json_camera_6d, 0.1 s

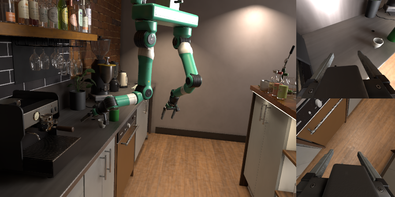R 152 152 1875, -21 78 59, 92 -4 39, 80. L -357 119 1414, -64 39 66, 65 -18 73, 80. Base. Camera 1471, 5 -97 -22
{"right": {"position": [0.152, 0.152, 1.875], "rotation": [-0.328, -0.624, 0.709, 0.920, -0.043, 0.389], "gripper": 0.080}, "left": {"position": [-0.357, 0.119, 1.414], "rotation": [-0.407, -0.904, 0.135, 0.653, -0.184, 0.735], "gripper": 0.080}, "base": [0.000, 0.000, 0.000]}

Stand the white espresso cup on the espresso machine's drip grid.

{"right": {"position": [0.152, 0.152, 1.875], "rotation": [-0.329, -0.623, 0.710, 0.920, -0.042, 0.389], "gripper": 0.080}, "left": {"position": [-0.339, 0.131, 1.492], "rotation": [-0.315, -0.939, 0.140, 0.736, -0.149, 0.660], "gripper": 0.080}, "base": [0.000, 0.000, 0.000]}
